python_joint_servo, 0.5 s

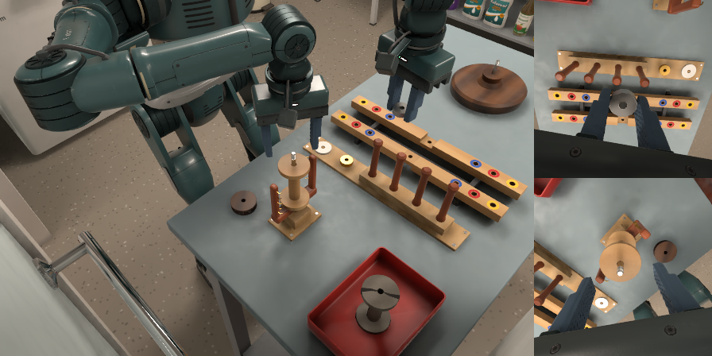R joints 103 36 -94 103 -79 91 -79, 442 -126 214, 0 1 -100, -56 -83 -1, 68. L joints 118 6 -121 64 -52 81 128, 542 38 249, 0 0 -100, -99 16 0, 29. Torso joints 399. Base. Camera 820 -498 736, -51 42 -75, 69 73 -6
right.servo_j([1.794, 0.631, -1.636, 1.801, -1.377, 1.588, -1.385])
right.gripper.move(0.068)
left.servo_j([2.065, 0.108, -2.106, 1.119, -0.914, 1.415, 2.234])
left.gripper.move(0.029)
torso.move(0.399)
base.move(0.000, 0.000, 0.000)

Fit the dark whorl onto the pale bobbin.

right.servo_j([1.755, 0.836, -1.656, 2.140, -1.439, 1.546, -1.476])
right.gripper.move(0.075)
left.servo_j([2.063, 0.109, -2.107, 1.120, -0.915, 1.411, 2.234])
left.gripper.move(0.015)
torso.move(0.401)
